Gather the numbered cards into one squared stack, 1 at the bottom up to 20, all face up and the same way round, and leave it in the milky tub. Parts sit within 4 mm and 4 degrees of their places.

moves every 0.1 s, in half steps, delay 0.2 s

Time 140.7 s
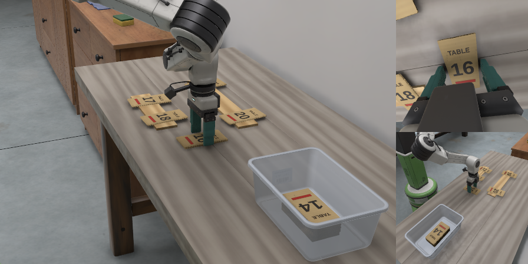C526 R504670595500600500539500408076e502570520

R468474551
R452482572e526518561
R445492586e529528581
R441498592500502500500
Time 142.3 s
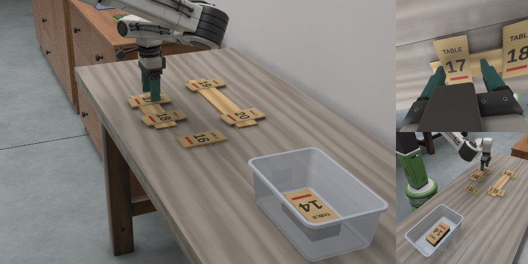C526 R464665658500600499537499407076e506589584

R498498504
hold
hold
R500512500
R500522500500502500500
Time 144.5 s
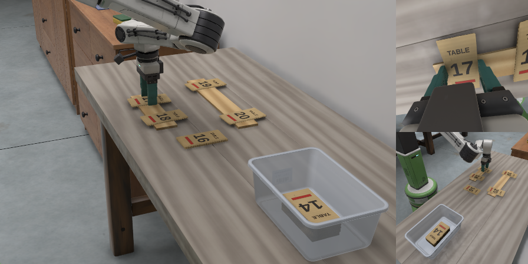C526 R463669660500600500535500406065e504593586

R528484453e520478451
R540490435500498500500e522478429
R549496422e519478413
R553498416498498500500e515476405
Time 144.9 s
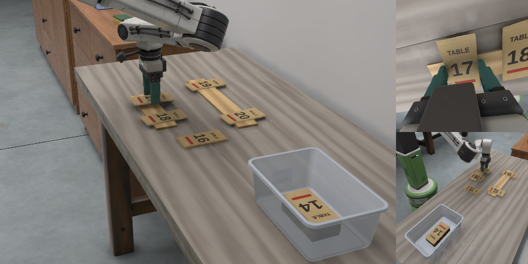C526 R466666654500600500535500406065e506590580

R553498416498496500500e509476406
R551500416e505472408
R553500416500498500500e501466408
R553500416500498500500e497464408
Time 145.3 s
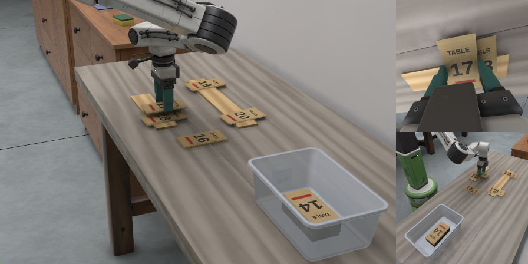C526 R479666635500600500538500407065e510583556

R551498418500498500500e491464414
R544500428500498500500e490468428
R534500443498498500500
R523500463
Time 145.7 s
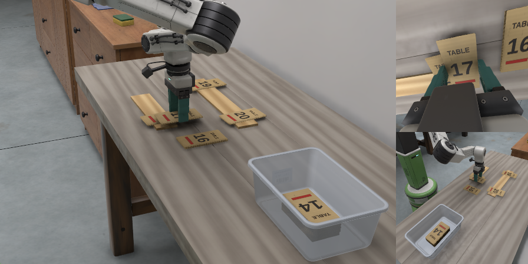C526 R489666619500600500539500408065e509578541

R513498480
R506500492500500500500
hold
hold
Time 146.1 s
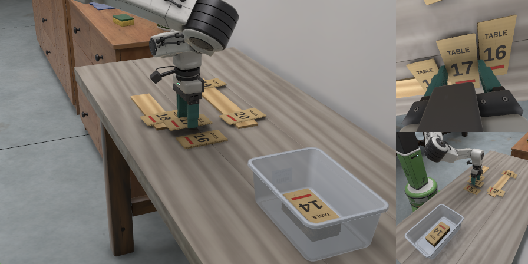C526 R494666611500600499540499408065e508574533

hold
R509498482
R523500461
R536502441
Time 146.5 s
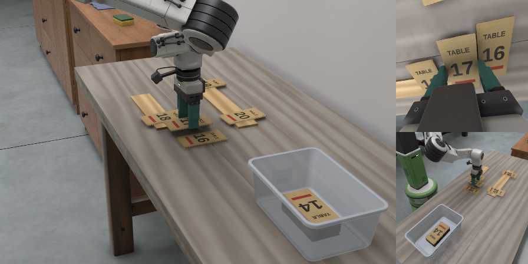C526 R495666609500600499540499408065e507573532

R544504432e480468445
R534510445e485476461
R521514467
R508516488
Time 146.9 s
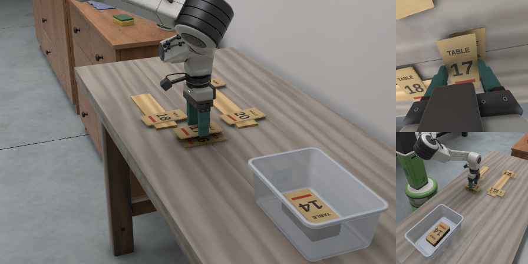C526 R503666598500600500540499408065e504569523

R502512496500500500510
hold
R500504500
hold
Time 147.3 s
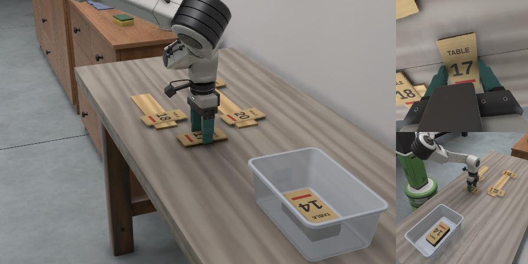C526 R504670595500600500540500408065e503569520

hold
hold
hold
hold
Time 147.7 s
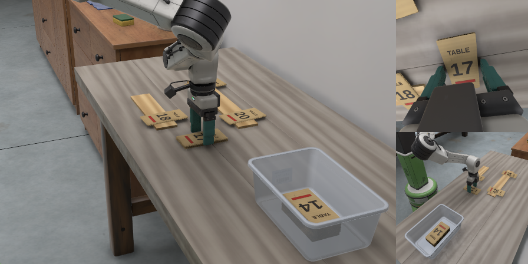C526 R504670595500600500540500408075e503569521

hold
R496488504
R488478512500498500500
R473474531
R458478550500498500500
R442486568500496500500e522524553
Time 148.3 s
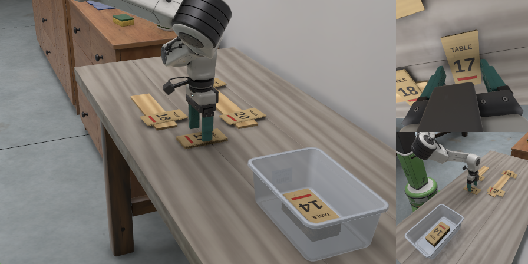C526 R503667597500600500540500409075e503568521

R433492578500496500500e525532573
R429496585500496500500e523540585
R429498583500496500500e519540589
R438500572
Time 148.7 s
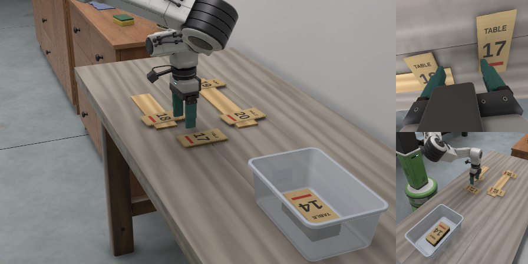C526 R488664614500600500543499410075e508575537

R452500558502498500500
R467500537500498500500
R481500521500498500500
R492500510
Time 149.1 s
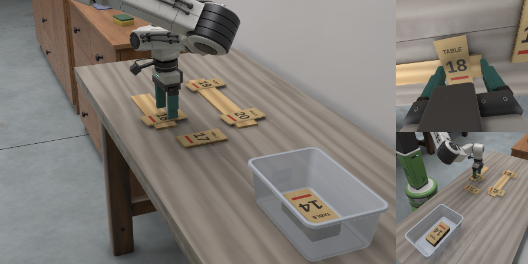C526 R478665626500600500544500410075e510581549

hold
hold
hold
R500512500500502500500
R502524500500504500500
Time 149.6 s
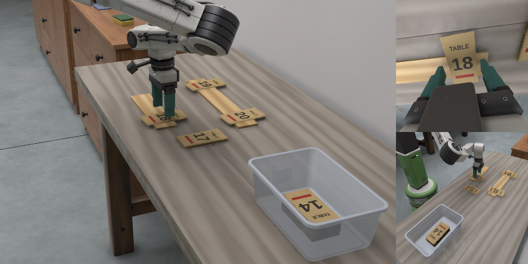C526 R476665628500600500545500411075e510583552

R500522500
R500514498500500500497
R500510498500500500500
R500506500
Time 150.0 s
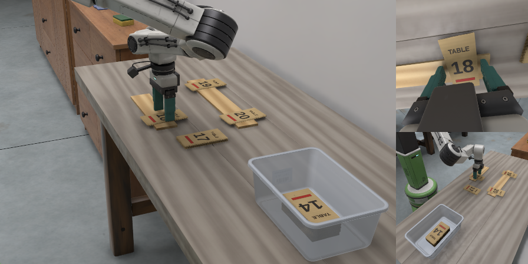C526 R477668628500600500543500410075e509585552

hold
hold
R500498500500500500497
hold
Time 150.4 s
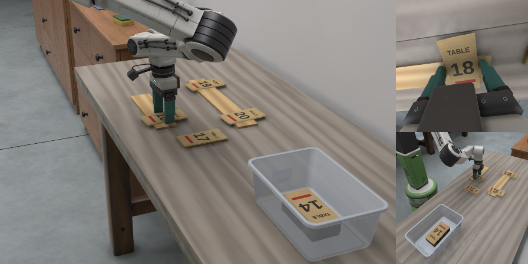C526 R476670628500600500543500410072e508586552

R500498500500500500497
Re502494502
R500500500500500500497
hold
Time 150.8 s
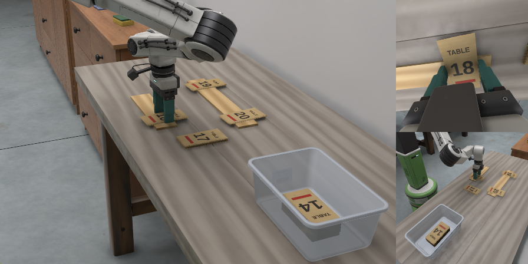C526 R476669628500600500543500410066e508586552

hold
R502492496
R508486492
R521482479
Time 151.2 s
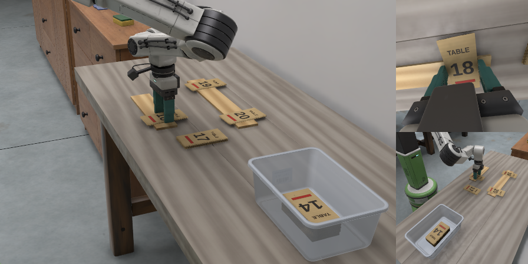C526 R477669627500600500543500410065e509585552

R535484467500502500500
R550488450500504500500e500464442
R558494442500504500500e496460434
R556498446500504500500e492468440
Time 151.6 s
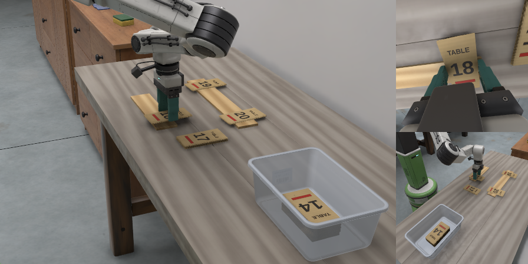C526 R482666622500600500542500409065e509579544

R545498456e490478456
R529500471500502500500e493486470
R517498483e497488484
R506500494
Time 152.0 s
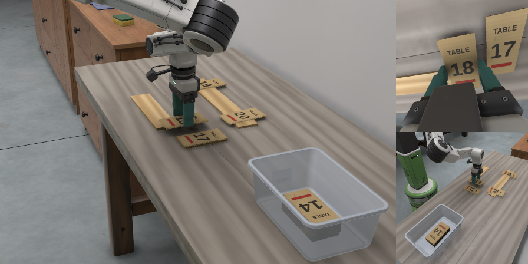C526 R493666612500600500540500409065e508574533

R502500498
hold
hold
R511500482
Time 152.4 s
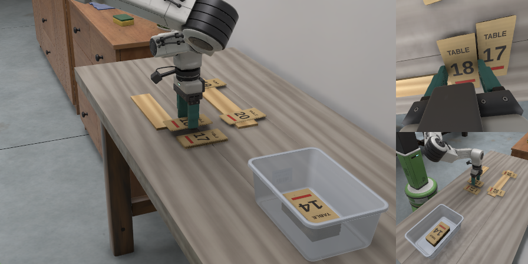C526 R494666610500600500540500408065e507573533

R523500461
R536500441
R542502434e480468445
R534508447
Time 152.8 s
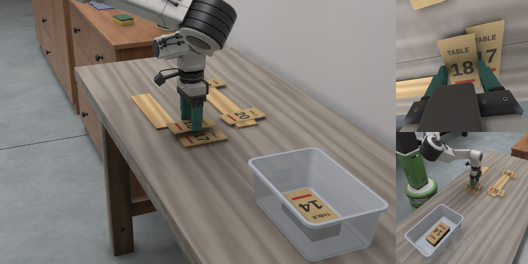C526 R498666605500600500540500408065e506572529

R521512467
R510514486
R504510494500500500511
R500506500
